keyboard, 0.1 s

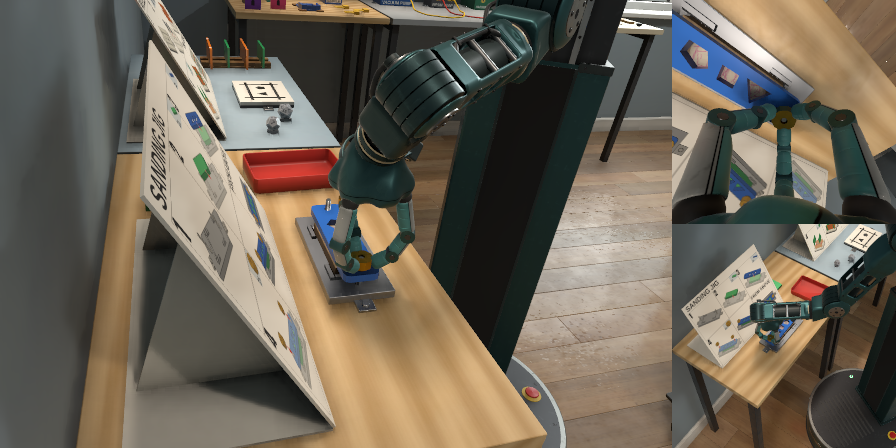R 66 377 559, 1 100 0, 39 -1 -92, 22, tips 0 -19 150, 16 9 150, -17 10 150. Base. Camera 432, 5 51 86, 100 -9 0

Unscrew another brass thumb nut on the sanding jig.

> q12 z2 thumb 0 3 -4 index -3 -2 -6 middle 4 -3 -7
